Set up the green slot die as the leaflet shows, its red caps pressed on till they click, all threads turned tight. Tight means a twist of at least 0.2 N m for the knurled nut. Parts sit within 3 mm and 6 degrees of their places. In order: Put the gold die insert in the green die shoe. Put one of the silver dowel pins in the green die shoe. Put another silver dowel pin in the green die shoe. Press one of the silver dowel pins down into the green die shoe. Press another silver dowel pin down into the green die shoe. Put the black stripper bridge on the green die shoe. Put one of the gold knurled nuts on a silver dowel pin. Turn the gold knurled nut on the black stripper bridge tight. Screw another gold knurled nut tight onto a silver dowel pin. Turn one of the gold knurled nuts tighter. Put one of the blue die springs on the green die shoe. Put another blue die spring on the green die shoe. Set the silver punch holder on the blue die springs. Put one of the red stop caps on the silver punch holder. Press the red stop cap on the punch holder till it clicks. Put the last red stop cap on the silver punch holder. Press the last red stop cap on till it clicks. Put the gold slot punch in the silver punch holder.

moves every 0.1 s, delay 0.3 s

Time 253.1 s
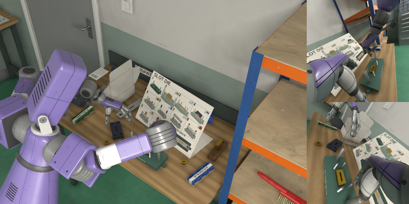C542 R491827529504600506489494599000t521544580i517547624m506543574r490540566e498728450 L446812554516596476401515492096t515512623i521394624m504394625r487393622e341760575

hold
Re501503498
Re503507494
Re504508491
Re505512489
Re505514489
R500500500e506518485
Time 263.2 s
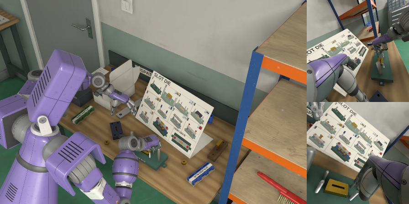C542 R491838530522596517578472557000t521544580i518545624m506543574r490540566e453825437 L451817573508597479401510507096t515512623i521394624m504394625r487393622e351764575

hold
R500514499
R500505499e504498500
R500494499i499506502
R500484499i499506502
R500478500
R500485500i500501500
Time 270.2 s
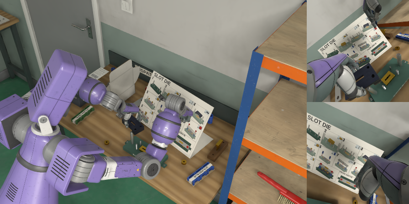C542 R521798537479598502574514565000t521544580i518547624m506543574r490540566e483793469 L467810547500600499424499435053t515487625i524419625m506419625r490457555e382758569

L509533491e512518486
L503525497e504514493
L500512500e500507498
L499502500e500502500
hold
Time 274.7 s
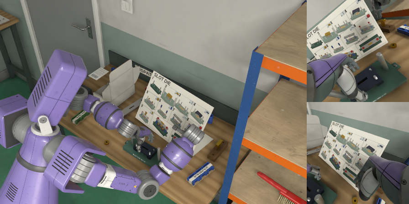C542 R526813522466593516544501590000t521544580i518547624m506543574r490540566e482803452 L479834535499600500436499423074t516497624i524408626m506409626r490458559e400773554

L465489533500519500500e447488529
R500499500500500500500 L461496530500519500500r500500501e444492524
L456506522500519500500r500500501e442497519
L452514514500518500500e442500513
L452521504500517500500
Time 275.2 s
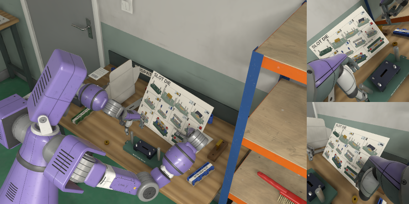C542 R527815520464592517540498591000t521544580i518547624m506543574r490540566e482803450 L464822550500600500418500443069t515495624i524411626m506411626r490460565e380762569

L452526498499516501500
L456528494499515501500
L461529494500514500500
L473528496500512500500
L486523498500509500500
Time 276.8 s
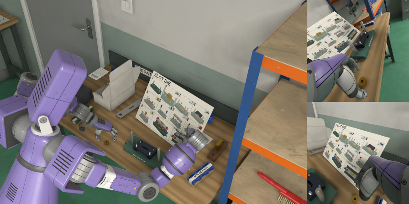C542 R527815520464592517540499592000t521544580i518547624m506543574r490540566e482804450 L428845552500600500401500488060t515491624i524415626m506416626r490460566e338767573

Lt500496500i500505500m500506500
L500501500t500496500i500505500m500506500
Lt499496500i500505500m500506500
Lt499496500i500506500m500506500
Lt500496500i500506500m500506500
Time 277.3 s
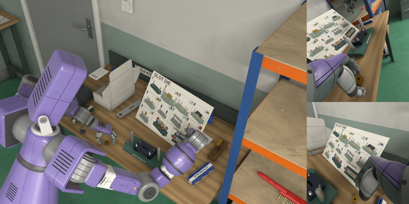C542 R527815520464592517540499592000t521544580i518547624m506543574r490540566e482804450 L428850552500600500401500489046t516484624i524423626m506424626r490460566e339771573

Lt500496500i500506500m500506500
Lt500496500i500506500m500506500
Lt500496500i500506500m500506500
Lt500496500i500506500m500506500
Lt500495500i500506500m500506500
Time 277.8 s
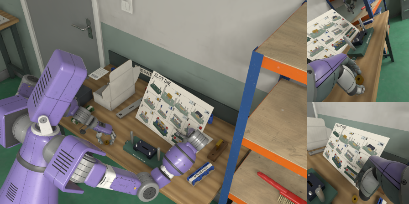C542 R527815520464592517540499592000t521544580i518547624m506543574r490540566e482804450 L428850552500600500401500489031t515479624i524431626m506434626r490460566e339771573

Lt500498500i500506500m500501499
Lt500500499i500506500
Lt500493499i499503499m500504498r500500499
Lt501487497i499504498m500507498r500500497
Lt501488498i499502498m500505499
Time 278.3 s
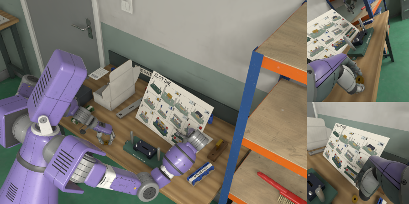C542 R527815520464592517540499592000t521544580i518547624m506543574r490540566e482804450 L428850552500600500401500489022t515476625i524439626m506439626r490460566e339771573

Lt501488497i499504498m500505498r500500497
Li499505498m500506498r500500497
hold
L501499499i499506498r500500497
L503492496500499500500t501488497r500499497
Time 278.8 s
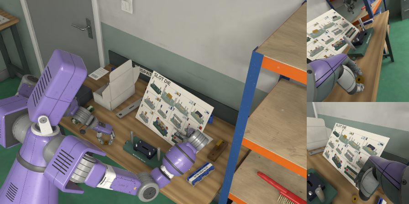C542 R527815520464592517540499592000t521544580i518547624m506543574r490540566e482804450 L428850552500600500401500489020t515475624i524439625m506440625r490460563e339771573

L508485491500497500500m499507497
L517485480500494500500t502487497r500499497
L526487469500492500500
L531488464500490500500r500499498e544513497
L533487464501489500500t501485497i499507498m500507497e551512493
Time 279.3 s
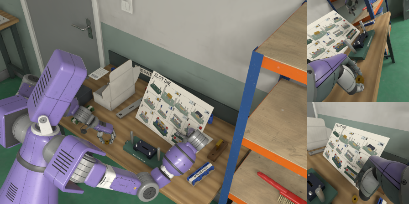C542 R527815520464592517540499592000t521544580i518547624m506543574r490540566e482804450 L430846549500600500401500486020t515475624i524439625m506440626r490459558e340770573

L537487466501489500500r500499499e554511489
L540487470500489500500e556509485
L543487479500489500500i498508498e552505483
L546486485500489500500e550502480
L548487491500489500500e547498478
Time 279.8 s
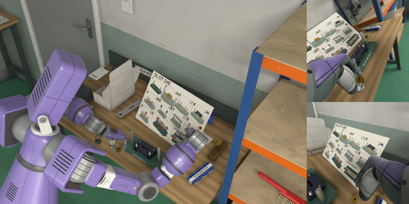C542 R527815520464592517540499592000t521544580i518547624m506543574r490540566e482803450 L449839530500600500406500467019t516474624i524439625m506441625r490457556e364777570

L548488496500490500500e542496477
L548488499501490499500e539495475
L544490500501491499500e535495475
L530500500500494500500e523499481
L516509500500497499500e511504488
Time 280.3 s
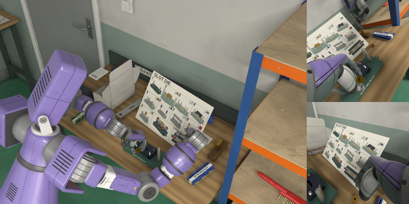C542 R527815520464592517540499592000t521544580i518547624m506543574r490540566e482804450 L475832525499600499415499448019t516474625i523439626m506441625r490457555e391778559

L505509501
hold
L500500500
hold
L500500500
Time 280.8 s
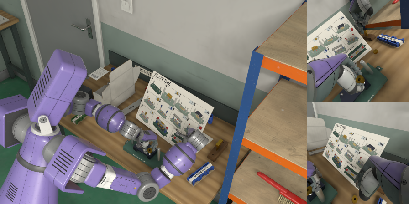C542 R527815520464592517540499592000t521544580i518547624m506543574r490540566e482804450 L486833525500600500419500441019t516474625i523439626m506441625r490457555e402777550

L500501501
L500502501501499500500
L500503501t500485496i499508497m500508496
L500503500500500500500
L500503500
L500504500
L500506500
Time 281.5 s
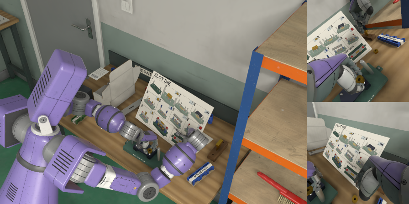C542 R527815520464592517540499592000t521544580i518547624m506543574r490540566e482804450 L486834525500600501420501441019t516474624i523439626m506441625r490457555e402778550

L500507500500501500500
L500504500500508500500
L501501500500515500500
L501500499500518500500t500489498i499505499m500505498
L500500499500518500500t500490498e492494510
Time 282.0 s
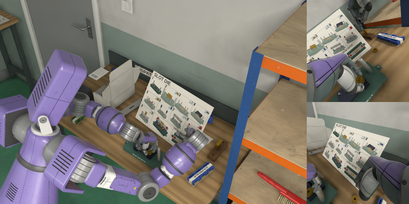C542 R527815520464592517540499592000t521544580i518547624m506543574r490540566e482804450 L486836525500600501419500441019t515474624i524439625m506441625r490457555e401779549

L500500499500518499500t500489498
L501501499499517499500
R500500500 L501500500499511500500
L500500500
Lt501487497i499506498m499506498
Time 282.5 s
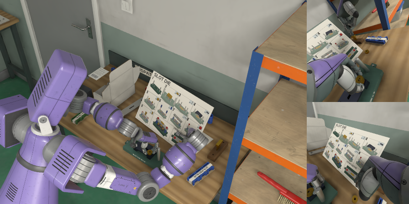C542 R527815520464592517540499592000t521544580i518547624m506543574r490540566e482804450 L487836525501600501405501470020t515475625i524439626m507441625r490457555e397777554

Lt501485496m499507497
Lt500488497i499505498m500506498
L500501499t500496499i500502499m500502499
L500502499t500501500i500499500m501499500
Lt500502500m500498500
L501501499500499500500t500502500i500498500m500498500
L500500499500493499500t500503500i500497500m500498500
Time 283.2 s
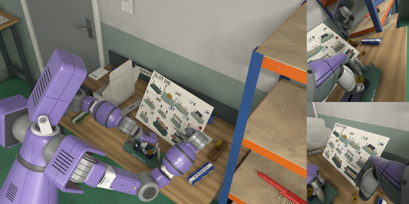C542 R527815520464592517540499592000t521544580i518547624m506543574r490540566e482804450 L487837525501600500402501479020t515475625i524439626m506441625r490457555e396777555

L499499500499486498500t500504500i500493500m500494500r500501502
L499499500498482497500t500502500i500492500m500493500r500501505e502506496
L499500500498482497500t500499500i500496500m500494500r500501505
L499500500498482497500t500496500r500501505
L499500500498482496500m500499500r500501505
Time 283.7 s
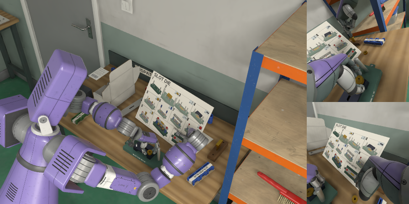C542 R527815520464592517540499592000t521544580i518547624m506543574r490540566e482804450 L487837525503600499405502468028t515478625i524435626m506437625r490457556e396779554

L498501500499483496500r500501505
L499500499499482497500
L501500497498482497500e508505488
L504500497498484497500
L511499502499491498500
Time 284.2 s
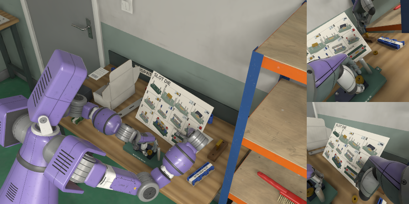C542 R527815520464592517540499592000t521544580i518547624m506543574r490540566e482804450 L486837524511599497422507438030t515476625i524431626m506431625r490459564e397784551

L514499507
L504499509
L492500509t500495499
L488500513t498493499
L488500514t495492499
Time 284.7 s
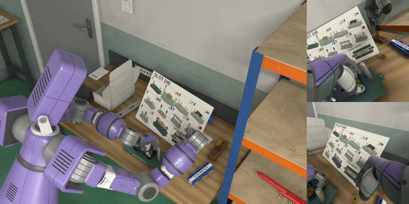C542 R527815520464592517540499592000t521544580i518547624m506543574r490540566e482803450 L490836525515599497438507422034t515479625i524431626m506431625r490460566e402785545

L482502502t493489498e490501510
L478504486t495486498e493504505
L491503481t499494499
L508501484500500501500t501501500
L515501482t501504501i500507499
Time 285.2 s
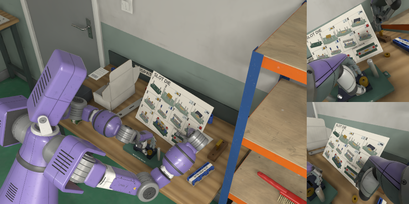C542 R527815520464592517540498592000t521544580i518547624m506543574r490540566e482804450 L484836528515599498438508422032t515477625i524431626m506431625r490460566e397786550

L515500483t501503501i500509499
L516499500i500507498m500506498
L517498519i500501499m500509498e504492501
L506498522i500498500e497493508
L492499512m500500501e491498511
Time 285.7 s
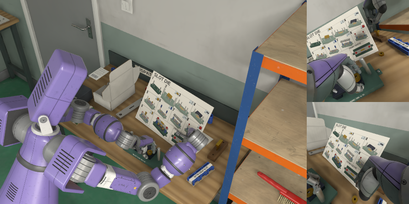C542 R527815520464592517540499592000t521544580i518547624m506543574r490540566e482804450 L486837520515599498438508422032t514475624i524431626m506424627r490460566e401787545

L488500513t498496499
L488500515t494495498m500499500
L482502502t492491498
L478503485t493487498
L491503480t498494499
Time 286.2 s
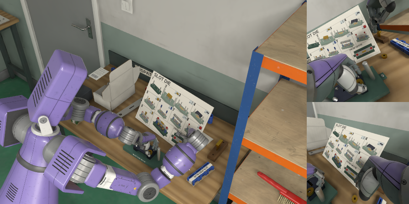C542 R527815519464592517540498591000t521544580i518547624m506543574r490540566e482804450 L488836526515599497438507422035t521482626i524432625m506432626r490460566e400785548

L508502485t501500500e512499489
L515501482i500507499
L515500483t502502501i500509499
L517499500i499507499m501505499
L517498519i500501500m501509498
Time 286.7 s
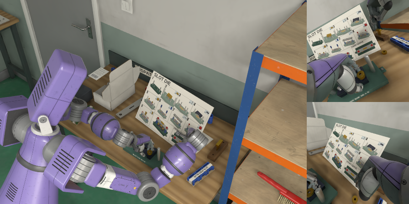C542 R527815520464592517540499592000t521544580i518547624m506543574r490540566e482804451 L483837523515599498438508422030t513473624i524424626m506431625r490460566e398787548

L506497522i500499500
L492499512i500498500m500501500e491497511
L488500513m500499500e489497513
L488501514t494495498
L481502502t492491498
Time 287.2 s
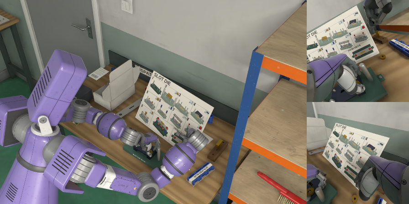C542 R527815520464592517540499591000t521544580i518547624m506543574r490540566e482804450 L490836525515599497438507422031t517479625i524433625m507432625r490460566e402786545

L478503486t493487497
L491503481t498494499
L508502484t501500500i500501500
L515501482t502503501i500506499e517498485
L515500483i500509499e516497486
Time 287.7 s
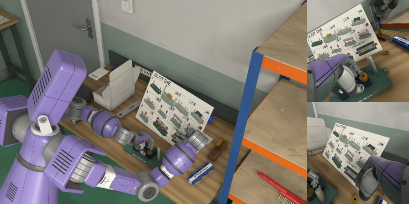C542 R527815520464592517540499592000t521544580i518547624m506543574r490540566e482804450 L482837525515599498438508422028t514474624i524430625m507431625r490460566e396787550

L517499500i500507499e510495493
L517498519i500502500m500509498e504493501
L506497521i500499500
L493499513m500501500
L488500514t498496500m500499501
